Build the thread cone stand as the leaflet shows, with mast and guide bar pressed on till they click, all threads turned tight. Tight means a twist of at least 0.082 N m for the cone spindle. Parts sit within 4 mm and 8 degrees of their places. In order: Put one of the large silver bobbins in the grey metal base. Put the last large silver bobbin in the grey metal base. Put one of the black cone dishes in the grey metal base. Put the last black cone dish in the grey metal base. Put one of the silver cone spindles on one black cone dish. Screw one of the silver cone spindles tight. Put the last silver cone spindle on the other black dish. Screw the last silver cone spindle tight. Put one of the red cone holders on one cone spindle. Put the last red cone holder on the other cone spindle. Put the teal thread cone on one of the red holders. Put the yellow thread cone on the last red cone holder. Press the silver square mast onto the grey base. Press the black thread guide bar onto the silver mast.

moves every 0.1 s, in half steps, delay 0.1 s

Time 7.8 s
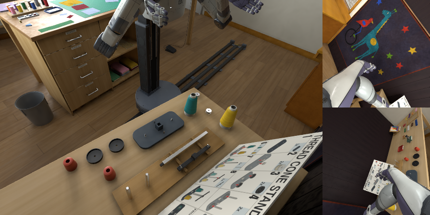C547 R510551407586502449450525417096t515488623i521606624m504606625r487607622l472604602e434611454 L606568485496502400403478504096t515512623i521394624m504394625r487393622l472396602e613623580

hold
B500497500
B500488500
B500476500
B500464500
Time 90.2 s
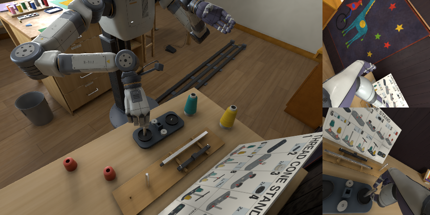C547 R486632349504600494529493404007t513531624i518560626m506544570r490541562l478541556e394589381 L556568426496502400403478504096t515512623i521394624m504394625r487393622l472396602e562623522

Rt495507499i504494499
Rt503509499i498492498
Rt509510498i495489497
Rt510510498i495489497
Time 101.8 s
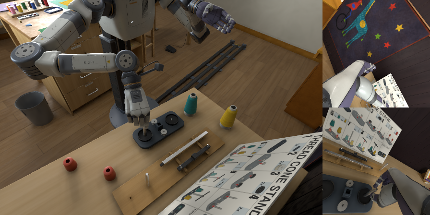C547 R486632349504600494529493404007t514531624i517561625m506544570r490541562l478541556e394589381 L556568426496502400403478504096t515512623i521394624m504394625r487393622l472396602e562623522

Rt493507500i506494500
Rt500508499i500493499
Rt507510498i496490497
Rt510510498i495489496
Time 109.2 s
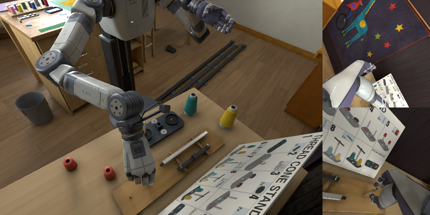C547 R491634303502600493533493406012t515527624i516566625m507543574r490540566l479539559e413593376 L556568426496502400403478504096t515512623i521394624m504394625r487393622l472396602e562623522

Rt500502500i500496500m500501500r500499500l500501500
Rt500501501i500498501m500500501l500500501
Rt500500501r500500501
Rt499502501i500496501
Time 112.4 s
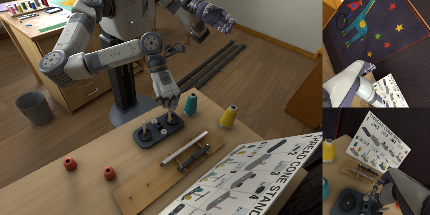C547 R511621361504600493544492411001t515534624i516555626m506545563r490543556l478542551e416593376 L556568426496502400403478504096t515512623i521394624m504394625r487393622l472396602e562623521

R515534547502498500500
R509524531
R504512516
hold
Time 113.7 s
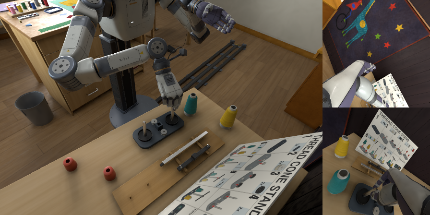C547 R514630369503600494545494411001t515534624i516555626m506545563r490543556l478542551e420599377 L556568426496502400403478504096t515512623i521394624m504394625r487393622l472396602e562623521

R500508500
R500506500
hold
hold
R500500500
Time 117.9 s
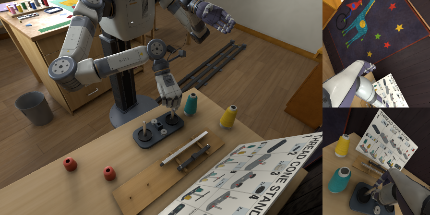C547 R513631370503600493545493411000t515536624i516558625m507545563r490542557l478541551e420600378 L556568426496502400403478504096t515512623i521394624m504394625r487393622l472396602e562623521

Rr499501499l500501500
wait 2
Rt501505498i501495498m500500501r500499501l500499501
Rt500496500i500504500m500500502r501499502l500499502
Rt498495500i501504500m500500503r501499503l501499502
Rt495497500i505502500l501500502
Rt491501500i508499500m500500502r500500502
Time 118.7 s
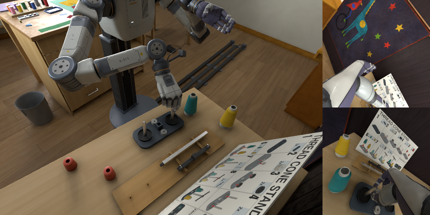C547 R513631370503600493545493411006t514533624i517562625m507545565r491541559l478541553e420600378 L556568426496502400403478504096t515512623i521394624m504394625r487393622l472396602e562623521

Rt490505500i509496500m500499502r500500502l500500501
Rt494506500i506495500l500499501
Rt501508500i501493499m500500502
Rt507510499i496490498r500500501l500500501
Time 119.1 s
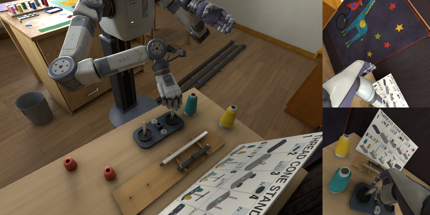C547 R513631370503600493545493411000t504537624i527557625m507544567r491541561l478540554e420600378 L556568426496502400403478504096t515512623i521394624m504394625r487393622l472396602e562623521

Rt509511498i494489497
Rt510506499i496492498
Ri497493497
Rt510507498r500500501l501500501
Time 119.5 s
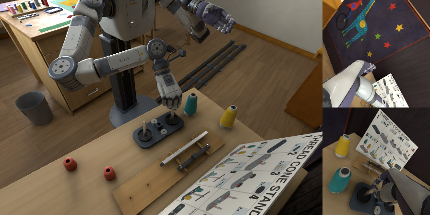C547 R513631370504600493545493411000t507540624i523555626m507545568r491541561l478540555e420600378 L556568426496502400403478504096t515512623i521394624m504394625r487393622l472396602e562623521

Ri497492496m500500501
Rt510508497i497491496
Rt510509496i496490496
hold
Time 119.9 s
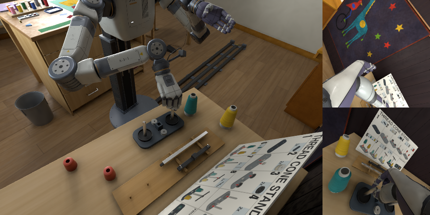C547 R513631370503600493545493411000t511538624i520557626m507545569r491541562l479540556e420600378 L556568426496502400403478504096t515512623i521394624m504394625r487393622l472396602e562623521

R500500500t508511496i498489496
hold
Rt502499500i499501500
Rt501496500i499504500
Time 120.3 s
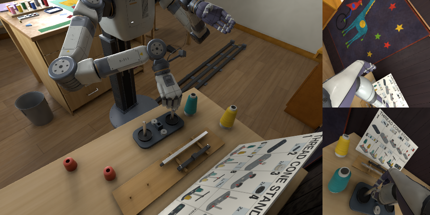C547 R513631370503600493545493411000t515536624i516558626m507545569r491541562l479540556e420600378 L556568426496502400403478504096t515512623i521394624m504394625r487393622l472396602e562623521

Rt501496500i499505500
Rt498497500i503503500
Rt492500500i507500500
Rt489504500i510496500
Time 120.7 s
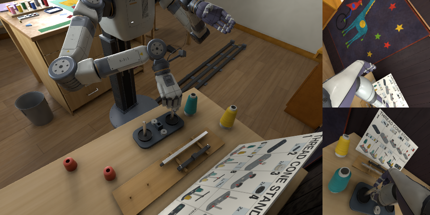C547 R513631370503600493545493411006t514532624i517562626m507545569r491541562l479540556e420600378 L556568426496502400403478504096t515512623i521394624m504394625r487393622l472396602e562623521

Rt490506500i508495500
Rt497507499i503494499
Rt505509499i498491498
Rt509511498i495489497
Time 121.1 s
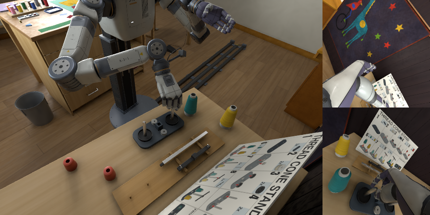C547 R513631370503600493545493411000t504539624i526556625m507545569r491541562l479540556e420600378 L556568426496502400403478504096t515512623i521394624m504394625r487393622l472396602e562623521

Rt510507499i496492498
hold
Rt509506498i497493497
Rt510507497i497492496
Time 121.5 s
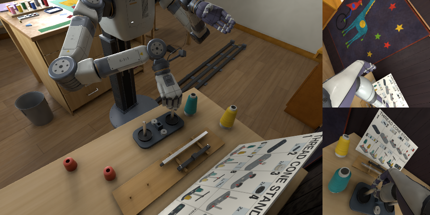C547 R513631370503600493545493411000t508540624i523555626m507545569r491541562l479540556e420600378 L556568426496502400403478504096t515512623i521394624m504394625r487393622l472396602e562623521

Ri496492496
Rt510509497i497491496
Rt509510496i497490496
hold
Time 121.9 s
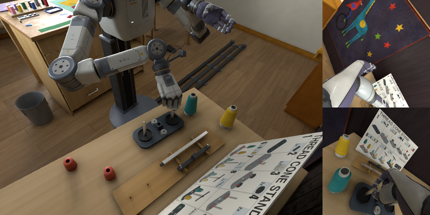C547 R513631370503600493545493411000t511537624i519557626m507545569r491541562l479540556e420600378 L556568426496502400403478504096t515512623i521394624m504394625r487393622l472396602e562623521

Rt508512496
Rt503500500i498501500
Rt503497500i499503500
Rt502495500i499505500
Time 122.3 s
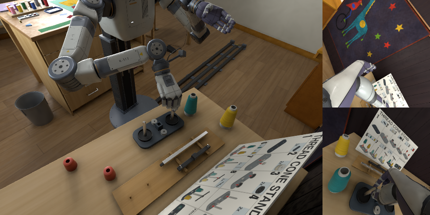C547 R513631370503600493545493411001t514536624i516559626m507545569r491541562l479540556e420600378 L555568426496502400403478504096t515512623i521394624m504394625r487393622l472396602e562623521

Rt499496500i501503500
Rt494499500i505501500
Rt490503500i509497500
Rt490506500i510495500
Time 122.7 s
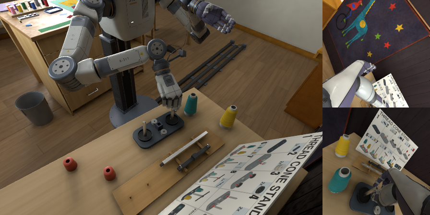C547 R513631370503600493545493411006t512532624i519562626m507545569r491541562l479540556e420600378 L556568426496502400403478504096t515512623i521394624m504394625r487393622l472396602e562623521

Rt494506499i506494499
Rt501508499i500493498
Rt507510498i495490497
Rt510511498i495489497
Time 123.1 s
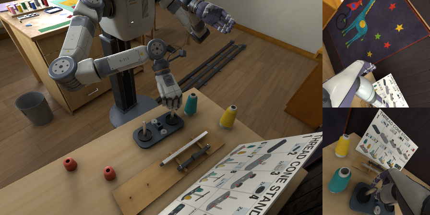C547 R513631370503600493545493411000t506540624i526554625m507545569r491541562l479540556e420600378 L556568426496502400403478504096t515512623i521394624m504394625r487393622l472396602e562623521

Rt509506499i496493498
Rt509506499
Rt510507498i497493497
Ri497492497
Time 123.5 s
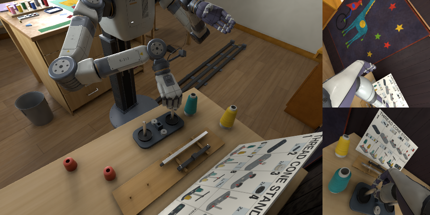C547 R513631370504600493545493411000t507540624i522555626m507545569r491541562l479540556e420600378 L556568426496502400403478504096t515512623i521394624m504394625r487393622l472396602e562623521

Rt510509497i497492496
Ri497491496
Rt510510496
Rt509511496i498489496
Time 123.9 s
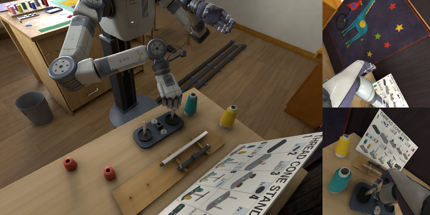C547 R513631370503600493545493411000t511538624i519558626m507545569r491541562l479540556e420600378 L556568426496502400403478504096t515512623i521394624m504394625r487393622l472396602e562623521

hold
Rt503498500i499502500
Rt501495500i499505500
Ri500504500
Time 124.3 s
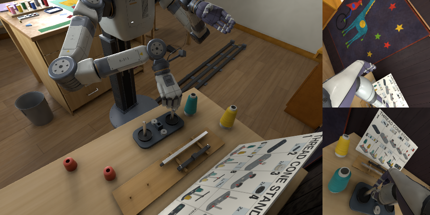C547 R513631370503600493545493411002t515535624i516559626m507545569r491541562l479540556e420600378 L556568426496502400403478504096t515512623i521394624m504394625r487393622l472396602e562623521

Rt496497500i503502500
Rt491501500i508499500
Rt489505500i510496500
Rt492507500i508494500
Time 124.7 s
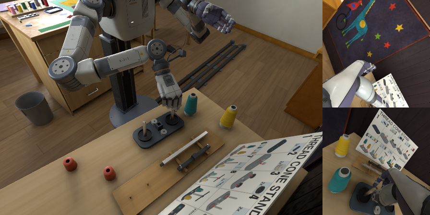C547 R513631370503600493545493411005t509533624i521561626m507545569r491541562l479540556e420600378 L556568426496502400403478504096t515512623i521394624m504394625r487393622l472396602e562623521

Rt498507499i502493499
Rt506509499i497491498
Rt510511498i495489497
Rt510506499i496493498
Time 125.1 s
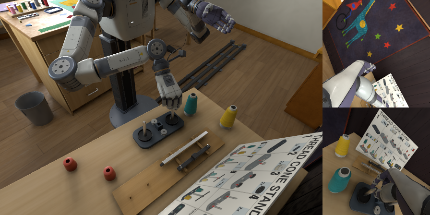C547 R513631370503600493545493411000t506541624i525554625m507545569r491541562l479540556e420600378 L556568426496502400403478504096t515512623i521394624m504394625r487393622l472396602e562623521

hold
Ri497493497
Rt509508497i497492496
Rt509508497i496491496
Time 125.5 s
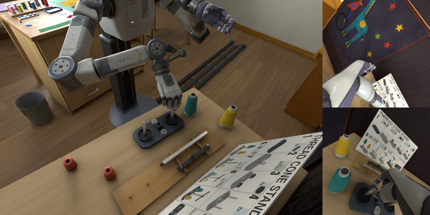C547 R513631370503600493545493411000t509539624i522556626m507545569r491541562l479540556e420600378 L556568426496502400403478504096t515512623i521394624m504394625r487393622l472396602e562623521

Rt509509496
Rt509510496i497490496
Rt509511496
Rt508512496
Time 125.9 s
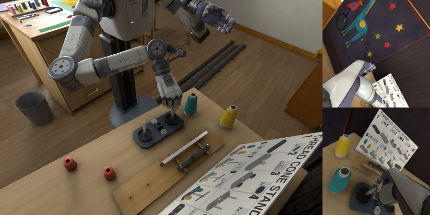C547 R513631370503600493545493411000t512537624i518557626m507545569r491541562l479540556e420600378 L556568426496502400403478504096t515512623i521394624m504394625r487393622l472396602e562623521

Rt504499500i499501500
Rt502496500i499504500
Rt502495500i499505500
Rt498497500i501503500
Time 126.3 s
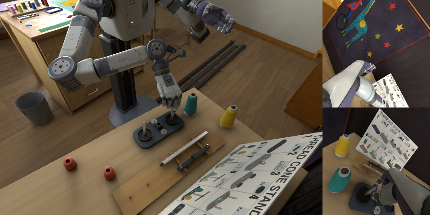C547 R513631370503600493545493411004t516534624i516561626m507545569r491541562l479540556e420600378 L556568426496502400403478504096t515512623i521394624m504394625r487393622l472396602e562623521

Rt493500500i506500500
Rt489504500i510497500
Rt490506500i510495500
Rt496507499i505494499
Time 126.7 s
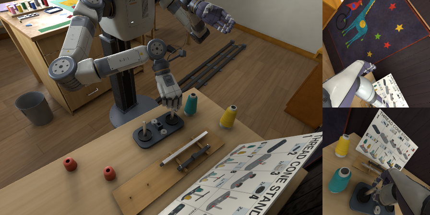C547 R513631370503600493545493411004t507534624i524561626m507545569r491541562l479540556e420600378 L556568426496502400403478504096t515512623i521394624m504394625r487393622l472396602e562623521

Rt503508499i498491498
Rt508510498i494489496
Rt509510498i495489497
Rt510506499i497493498
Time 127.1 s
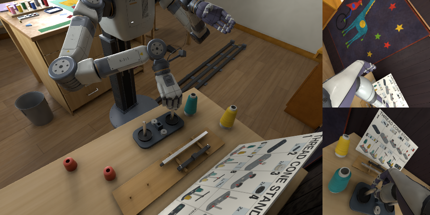C547 R513631370503600493545493411000t507541624i524554625m507545569r491541562l479540556e420600378 L556568426496502400403478504096t515512623i521394624m504394625r487393622l472396602e562623521

hold
Rt510507498i497493497
R500502500t510508497
Ri496491496
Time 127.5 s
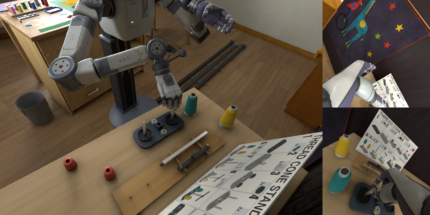C547 R513631370504600493545493411000t508539624i522555626m507545569r491541562l479540556e420600378 L556568426496502400403478504096t515512623i521394624m504394625r487393622l472396602e562623521

Rt510510496
Ri497490495
Ri499489496
Rt507512496
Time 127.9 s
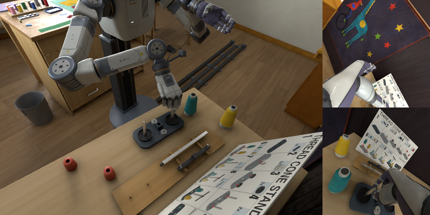C547 R513631370503600493545493411000t513537624i517558626m507545569r491541562l479540556e420600378 L556568426496502400403478504096t515512623i521394624m504394625r487393622l472396602e562623521

Rt502498500i499502500
Rt502495500i499505500
Rt500495500
Rt495498500i504502500
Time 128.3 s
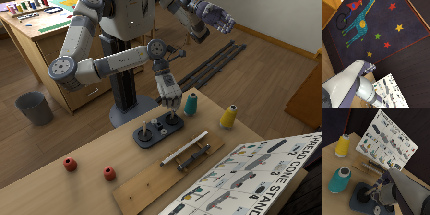C547 R513631370503600493545493411004t516534624i516561626m507545569r491541562l479540556e420600378 L556568426496502400403478504096t515512623i521394624m504394625r487393622l472396602e562623521

Rt491502500i509498500
Rt489505500i510495500
Rt493506499i506494499
Rt500508499i501493498
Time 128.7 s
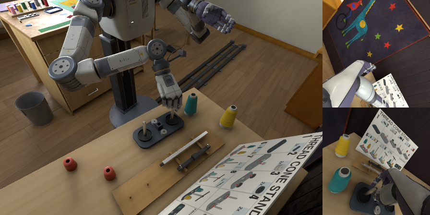C547 R513631370503600493545493411002t505535624i526559626m507545569r491541562l479540556e420600378 L556568426496502400403478504096t515512623i521394624m504394625r487393622l472396602e562623521

Rt507510499i496490498
Rt510511498i495489497
Rt510506499i496493498
hold
